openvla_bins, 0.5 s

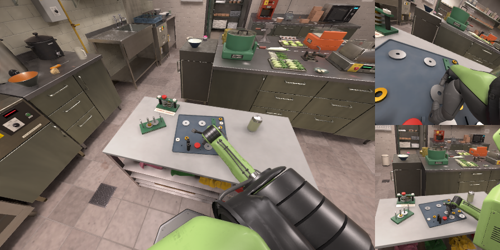R 114 83 773, -14 60 79, 44 -67 59, 26, tips 16 19 106, 16 75 107, 6 44 72, -10 40 64. Head -28 49. Camera 634, 0 -66 -75

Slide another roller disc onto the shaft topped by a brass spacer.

123 116 116 128 130 130 27 128 130 128 128 126 127 128 128 124 128 128 125 128 128
